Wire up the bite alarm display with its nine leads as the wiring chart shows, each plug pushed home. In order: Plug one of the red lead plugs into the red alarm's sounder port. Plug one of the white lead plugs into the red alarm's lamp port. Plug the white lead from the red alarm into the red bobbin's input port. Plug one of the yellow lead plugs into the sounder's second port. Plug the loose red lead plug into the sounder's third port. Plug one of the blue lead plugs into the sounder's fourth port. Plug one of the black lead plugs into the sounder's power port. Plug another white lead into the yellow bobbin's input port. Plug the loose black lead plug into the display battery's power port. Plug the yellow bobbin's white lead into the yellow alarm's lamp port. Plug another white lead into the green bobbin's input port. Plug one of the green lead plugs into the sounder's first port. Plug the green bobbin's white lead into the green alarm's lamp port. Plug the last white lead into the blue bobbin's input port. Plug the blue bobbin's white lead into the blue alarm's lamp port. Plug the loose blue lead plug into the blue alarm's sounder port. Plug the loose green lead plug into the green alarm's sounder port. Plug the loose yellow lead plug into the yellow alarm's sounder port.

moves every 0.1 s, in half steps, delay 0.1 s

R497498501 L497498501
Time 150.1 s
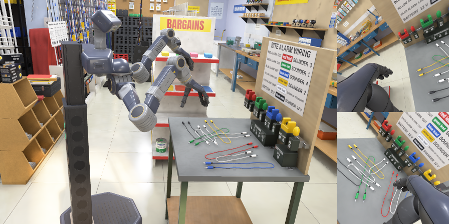C520 R535603572500600500592500539096t515488623i521606624m504606625r487607622l472604602e477600511 L527579675500600500408500461096t515512623i521394624m504394625r487393622l472396602e462578627

Lm500502500
Li498500500m500519499r500511501l500502501
Li496500500m500544485r500542494l502524507
Li495500500m501555462r502564467l506554496
Lm502542456r503551448l507561468
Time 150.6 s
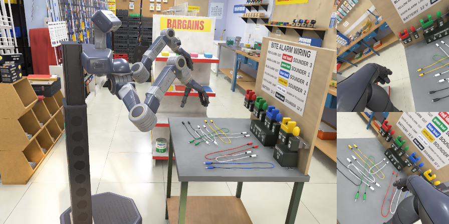C520 R535603572500600500592500539096t515488623i521606624m504606625r487607622l472604602e477600511 L527579675500600500408500461092t515512623i519394624m504416623r487409622l472402605e462578627

Li498500500m502518469r502524456l504538454
Lm501504487r501504479l502512463
Lm501501494l500500483
Lm500500495r500499495l501500494
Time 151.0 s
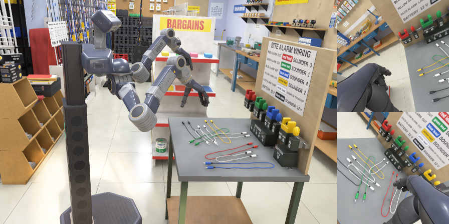C520 R535603572500600500592500539096t515488623i521606624m504606625r487607622l472604602e477600511 L527579675500600500408500461072t515512623i516395624m506456579r490461571l478461563e462578627

Rm500498500
Ri498500500m500481499r500489501l500498501 Lr500500498
Ri496500500m500456485r500458494l502476507 Lr500500499
Ri495500500m502445462r502437467l506446496
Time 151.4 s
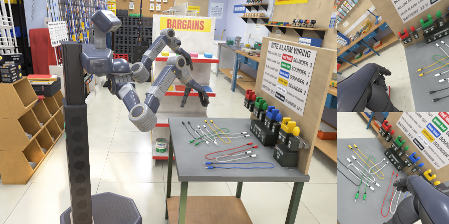C520 R535603572500600500592500539096t515488623i520606624m504594625r487600622l472602603e477600511 L527579675500600500408500461072t515512623i515394624m506456574r490460567l479461559e462578627

Rm502458456r503449447l507439468
Ri498500500m502482469r502476456l505461455
Rr501496479l501489465
Rm500499494l500501483
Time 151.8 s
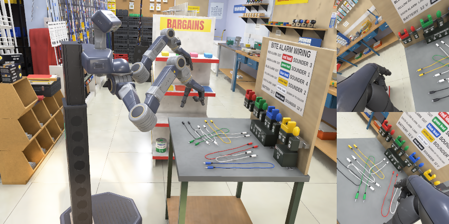C520 R535603572500600500592500539071t515488623i516604624m506544580r490540572l479538570e477600511 L527579675500600500408500461072t515512623i515394624m506456574r490460566l479461559e462578627

Rm500500495r500500498
R497494501r500501496l501500497 L495494502
R497480501e500482500 L495480502e500482500
R496462503r500500498e500466500 L497464501e500466500
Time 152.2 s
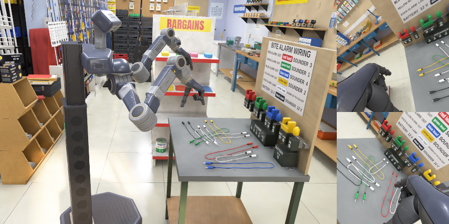C520 R535602572500600500592500539072t515488623i516605624m506544575r490540568l479539560e477600511 L527578675500600500408500461072t515512623i515394624m506456574r490460566l479461559e462578627

R495452502r500500499e502456501 L497452501e502454501
R495448502e504454500 L496448503e503452504
R497454501e502458501 L496456503e501458503
R497458501e500460500 L497460501e500462500
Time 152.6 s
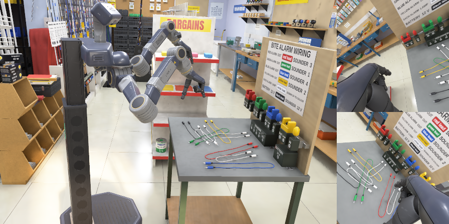C520 R534592572500600500592500539072t515488623i516605624m506544574r490540566l479539560e478590511 L527568676500600500408500461072t515512623i515394624m506456574r490460566l479461559e462568627

R497462501e498464499 L497462501e500464500
R497474501e496474500 L496474500e499472497
hold
hold
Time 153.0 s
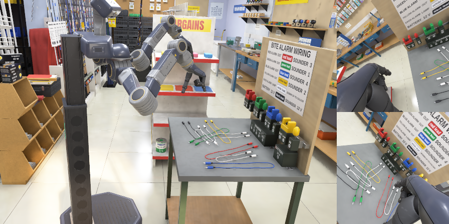C520 R535585572500600500592500540072t515488623i516605624m506544574r490540566l479539560e477582511 L527561675500600500408500461072t515512623i515394624m506456574r490460566l479461559e462561627

hold
hold
hold
L496496503
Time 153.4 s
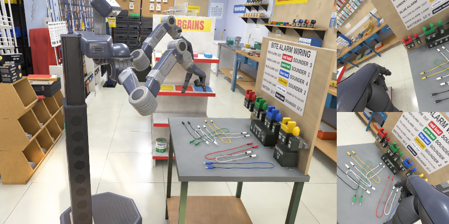C520 R535585572500600500592500539072t515488623i516605624m506544574r490540566l479539560e477582511 L527562675500600500408500461072t515512623i515394624m506456574r490460566l479461559e462561627

L496494505501500498500
L496492509500498496500
L497486516501496494500e508506511
L497480525501492489500e514510518
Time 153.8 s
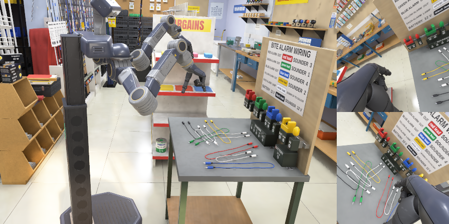C520 R535585572500600500592500539072t515488623i516605624m506544574r490540566l479539560e477582511 L527560677502600500408502460072t515512623i515394624m506456574r490460566l479461559e462560627

L496474531501492487500e516512523
L495468535503492484500e519512526
L493460539504490482500e520516529
L491454542506488478500e519514535
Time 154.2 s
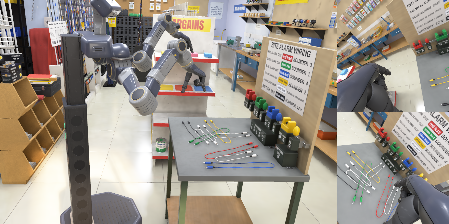C520 R535585572500600500592500539072t515488623i516605624m506544574r490540566l479539560e477582511 L527554684512599503412512454072t515512623i515394624m506456574r490460566l479461559e465563632

Re502504501 L489452543507488477500e522518539
L486444544510490474500e523518546
L483440541511490472500e523522550
L480438537514492471500e522524557
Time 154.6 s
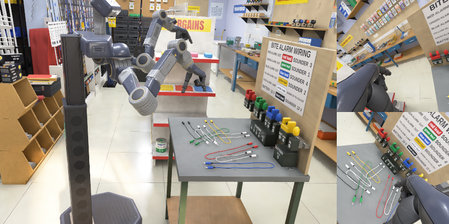C520 R535585572500600500592500539072t515488623i516605624m506544574r490540566l479539560e477582511 L526544692527596510419528449072t515512623i515394624m506456574r490460566l479461559e470567640

L478436532517494473500e520524560
L476436522520496472500e517526563
L475440511522500473500e515530576
L475446502525502474500e511530580
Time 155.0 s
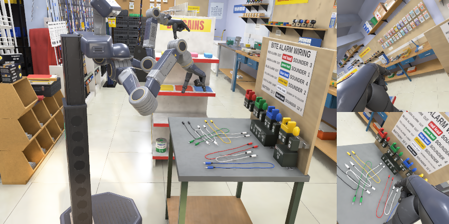C520 R535585572500600500592500539072t515488623i516605624m506544574r490540566l479539560e477583511 L523528699549584525432554451072t515512623i515394624m506456574r490460566l479461559e475572653

L477456493528504478500e506532582
L481470493531506481500e499534592
L488492507528504487500e490538606
L492510527523502493500e481540606
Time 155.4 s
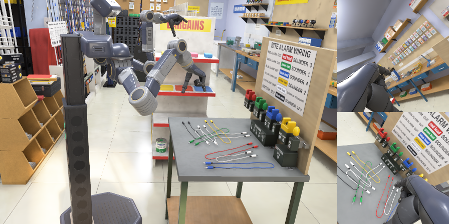C520 R535585572500600500592500539072t515488623i516605624m506544574r490540566l479539560e477583511 L519519699562567541441574468072t515512623i515394624m506456574r490460566l479461559e476578672

L493526543519500498500e471540605
L492536549515500500500e460540605
L492546549512500503500e449540600
L490554546510500507500e441538594
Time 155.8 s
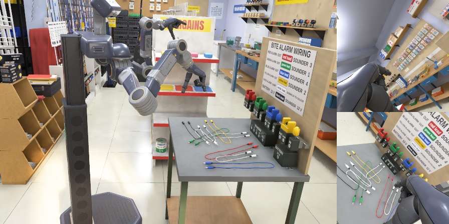C520 R535585572500600500592500539072t515488623i516605624m506544574r490540566l479539560e477583511 L519524707562561549442578478072t515512623i515394624m506456574r490460566l479461559e470587696

L486564544508502511500e432538590
L483574545503504512500e423538581
L480580544498504514500e415538573
L472588540495506515500e410536562
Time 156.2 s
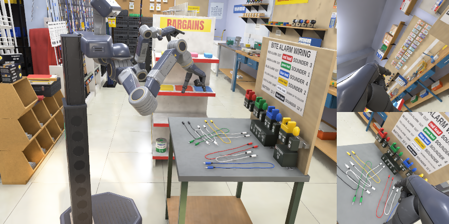C520 R535585572500600500592500539072t515488623i516605624m506544574r490540566l479539560e477583511 L516541718558563552435574483072t515512623i515394624m506456574r490460566l479461559e455596716

L468592536492506516500e405536553
L464594530487506518500e405532542
L459596523483506518500e404530530
L453596520481504518500e404528521
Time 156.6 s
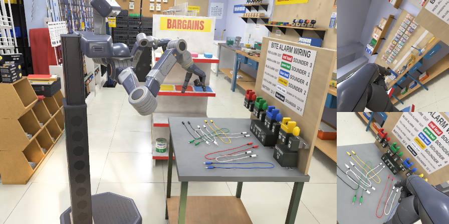C520 R535585572500600500592500539072t515488623i516605624m506544574r490540566l479539560e477583511 L509562725551573545425563481072t515512623i515394624m506456574r490460566l479461559e434604728

L449592518478500518500e407524514
L445588518477498520500e412518510
L443584518477496520500e416514505
L441580517477494520500e419510500
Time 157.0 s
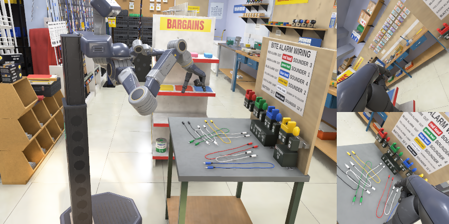C520 R535585572500600500592500539072t515488623i516605624m506544574r490540566l479539560e477583511 L499581728541585534418551473072t515512623i515394624m506456574r490460566l479461559e412610731

L441574512478494518500e424508493
L442568506476494518500e428510489
L444564498475494515500e434508485
L445558494476494513500e438508482
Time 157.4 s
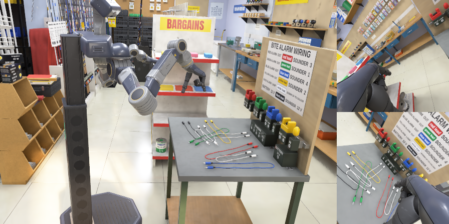C520 R534585572500600500592500539072t515488623i516605624m506544574r490540566l479539560e477583511 L484600730526595517413531461072t515512623i515394624m506456574r490460566l479461559e395613729

L449550492475494511500e445506481
L453544487475494511500e453508478
L457540484478494510500e457504478
L461534484480496506500e460504477
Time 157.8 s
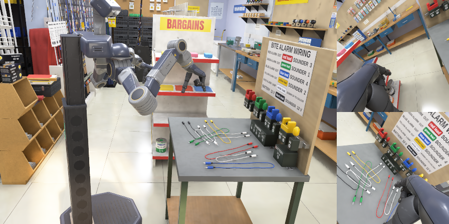C520 R534585572500600500592500539072t515488623i516605624m506544574r490540566l479539560e477583511 L473612727518598500414516452072t515512623i515394624m506456574r490460566l479461559e382615724

L466528484480496504500e466504478
L470522484482496505500e472502480
L475518484485496504500e477502483
L478516485488496503500e481502484
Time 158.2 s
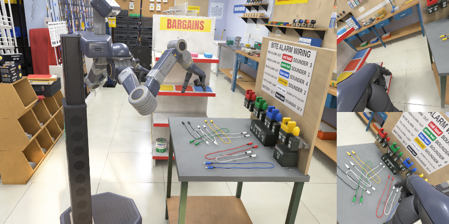C520 R534585572500600500592500539072t515488623i516605624m506544574r490540566l479539560e477582511 L466618723515598487415506448072t515512623i515394624m506456574r490460566l479461559e374616719

L482512487488496501500e484500486
L487508490490498502500e489502490
L490506493493500501500e494502495
L493504497e495500496
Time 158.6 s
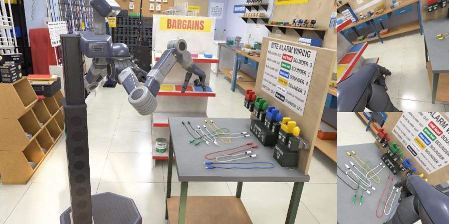C520 R534585572500600500592500539072t515488623i516605624m506544574r490540566l479539560e477583511 L463620720514597479416501446072t515512623i515394624m506456574r490460566l479461559e370617715

hold
hold
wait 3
L496500500
hold
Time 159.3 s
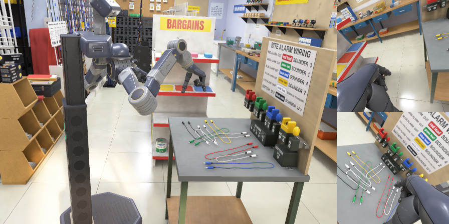C520 R535585572500600500592500539072t515488623i516605624m506544574r490540566l479539560e477583511 L463621719514597479416500446072t515512623i515394624m506456574r490460566l479461559e369617715

L496498498
hold
hold
B501500501
B507503509
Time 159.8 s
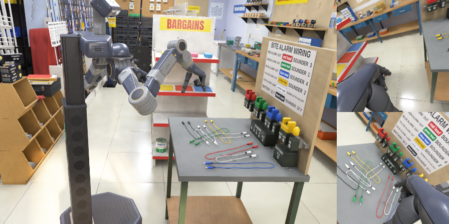C520 R535585572500600500592500539072t515488623i516605624m506544574r490540566l479539560e477583511 L462621719514597479416500446072t515512623i515394624m506456574r490460566l479461559e369617714

B518507523
B530511538
B540515551
L507506510497498501500 B547519560
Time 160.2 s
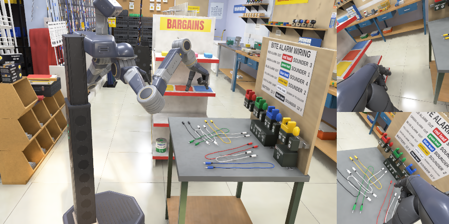C520 R539585581500600501590500544072t515488623i516605624m506544574r490540566l479539560e490583522 L460620725516597480419501442072t515512623i515394624m506456574r490460566l479461559e368617717

B551521565
B552521567
B550521565
B546519559
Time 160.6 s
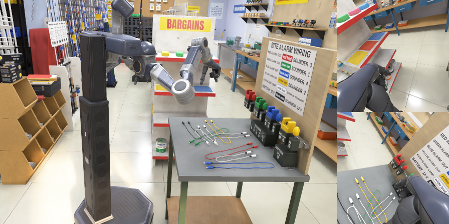C520 R563586632499600500578501562072t515488623i516605624m506544574r490540566l479539560e523582558 L455621755519597483434500425072t515512623i515394624m506456574r490460566l479461559e365617726

B539515550
B529511538
B518507524
hold
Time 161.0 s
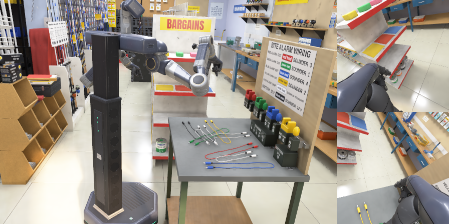C520 R571585671500600499568501574072t515488623i516605624m506544574r490540566l479539560e543583590 L445621775522597485446500416072t515512623i515394624m506456574r490460566l479461559e361617731

hold
hold
hold
hold
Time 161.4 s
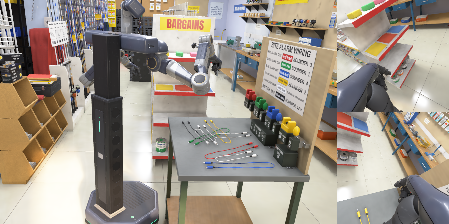C520 R570585672500600500567500575072t515488623i516605624m506544574r490540566l479539560e544583593 L443620775522597487447500415072t515512623i515394624m506456574r490460566l479461559e361617732

hold
hold
hold
hold
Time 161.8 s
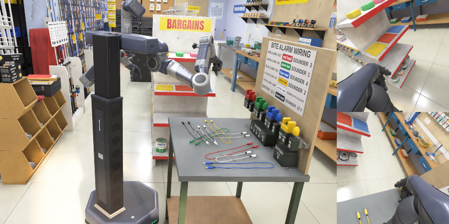C520 R571585674500600500567501575072t515488623i516605624m506544574r490540566l479539560e545583594 L444621777522597486447500415072t515512623i515394624m506456574r490460566l479461559e361617732

hold
R503504495500504500500t500505501i500496501
R506512487502508501500t500512501i500489501
R508520477503516504500t500512501i500489501
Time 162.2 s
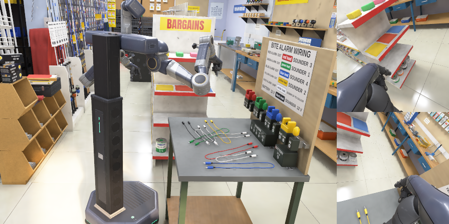C520 R571585673500600500567500574072t515488623i516605624m506544574r490540566l479539560e545583593 L443621776522597486447500415072t515512623i515394624m506456574r490460566l479461559e361617732

R512528466505522504500t500511499i499486495
R518534457506528505500t500510493i500487488
R520540452506532505500t500513485i501486483
R523542451506534505500t500511484i501490487
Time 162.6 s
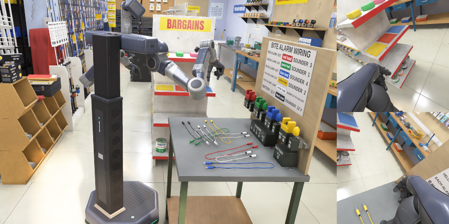C520 R574592666497600504578500562045t515505623i515585620m506544574r490540566l479539560e539589590 L444621776522597486447500415072t515512623i515394624m506456574r490460566l479461559e361617732

R523542451507534503500t501510489i501490494e454538481
R521542450507534503500t501512495i501490499e451538482
R521542450507532503500i501489500e453542491
R520542452508532502500t501510499i500495500e457558511
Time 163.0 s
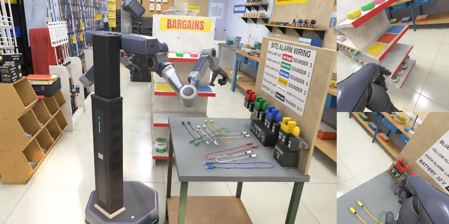C520 R579600657495599510591500543026t516517608i516573608m506544574r490540566l479539560e528599586 L444621776522597486447500415072t515512623i515394624m506456574r490460566l479461559e361617732

R520542452508534502500t501507500i501496500e460574530
R522542453508534502500t501504500i500499500e463576542
R523542451509534500500t500497499i501493498m500500499r500500499l500500499e464570549
R521542450509534500500t500497500i500498500m501500500r500500499e464566554
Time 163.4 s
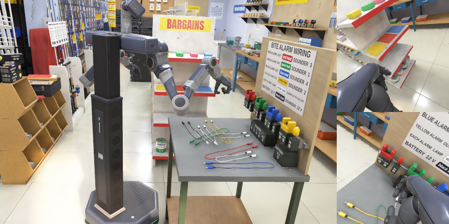C520 R585611646497598519599500515010t517530607i518565608m506544574r490540566l479539560e519613591 L444621776522597486447500415072t515512623i515394624m506456574r490460566l479461559e361617732

R518542451509534500500t500501499i501497499m501500500e467558557
R520542452507532499500t501510496i502492496m500500498r500501498l500500498e468550558
R520544452507532499500t500502500i499500500m499500501r500500501l500500501e472544560
R520544452508534497500t500500501i499504501r500500501l500500501e474538561
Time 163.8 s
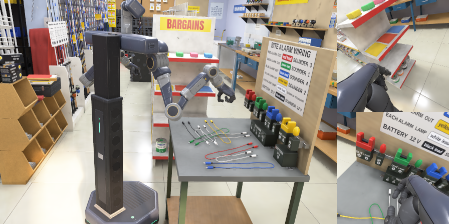C520 R590621635503597526599500489007t518530605i519560606m507544573r490540565l479539559e511626604 L444621776522597486447500415072t515512623i515394624m506456574r490460566l479461559e361617732

R520542452508534497500e476530557
R520542452508534497500e480524552
R520542452508534497500e482520549
R520542452507534494500
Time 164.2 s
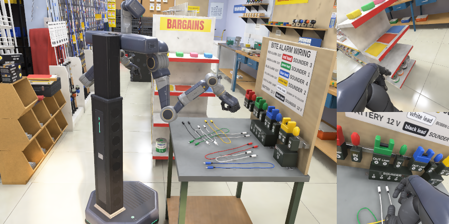C520 R595631625511594531593501464008t518530606i518564607m506543575r490540566l479539560e506633616 L444621776522597486447500415072t515512623i515394624m506456574r490460566l479461559e361617732

R522542453507534494500
R520544452507534494500
R520542452507534494500
R520542452505534494500
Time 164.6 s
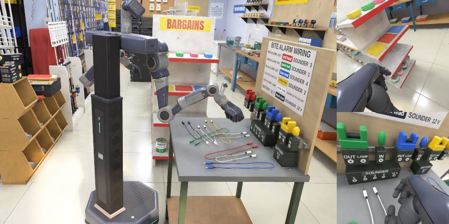C520 R601640614523592532581501441009t518530606i518564607m506543575r490540566l479539560e502636622 L444621776522597486447500415072t515512623i515394624m506456574r490460566l479461559e361617732

R522542453506534492500
R524540449506532492500
R525536446503530493500
R525528446503526493500
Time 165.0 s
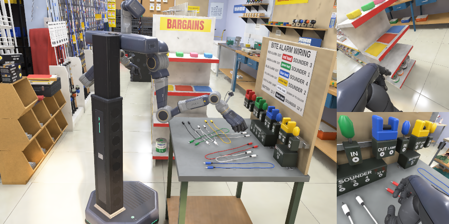C520 R607650603535589529564501423009t518530606i518564607m506543575r490540566l479539560e501637624 L444621776522597486447500415072t515512623i515394624m506456574r490460566l479461559e361617732

R524522449503522495500
R517514459502516496500
R511506472501510498500
R505502485
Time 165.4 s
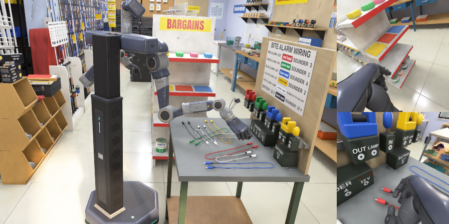C520 R612655593543587525550500413009t518530606i518564607m506543575r490540566l479539560e504635622 L444621776522597486447500415072t515512623i515394624m506456574r490460566l479461559e361617732

hold
hold
hold
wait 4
R505508504
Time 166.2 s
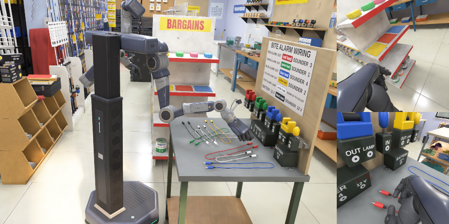C520 R613655591543587524548500412009t518530606i518564607m506543575r490540566l479539560e505635622 L444621776522597486447500415072t515512623i515394624m506456574r490460566l479461559e361617732

R514520509
R523530513
R526536514501498498500e510496493
R519536511e505498494
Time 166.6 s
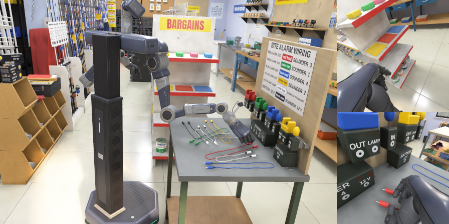C520 R617661593543587524549500413009t518530606i518564607m506543575r490540566l479539560e507635622 L444621776522597486447500415072t515512623i515394624m506456574r490460566l479461559e361617732

R507528503
R501518503
R497512501
R498506499
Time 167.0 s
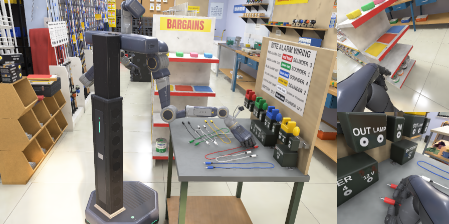C520 R619667595544587525549500413008t518530606i518564607m506543575r490540566l479539560e507635621 L444621776522597486447500415072t515512623i515394624m506456574r490460566l479461559e361617732

hold
Rt500504500i500497500
Rt500505500i500496501
hold
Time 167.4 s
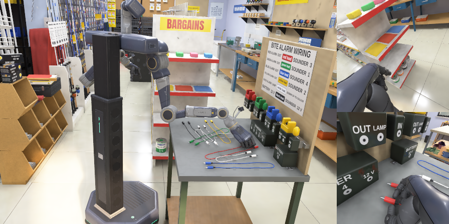C520 R619667595544587525549500413006t518532606i518563607m506543575r490540566l479539560e507635621 L443621776522597486447500415072t515512623i515394624m506456574r490460566l479461559e361617732

Ri501495500
Ri501495500
Rt500501500i501495500
Rt500499499i500499499m500500499
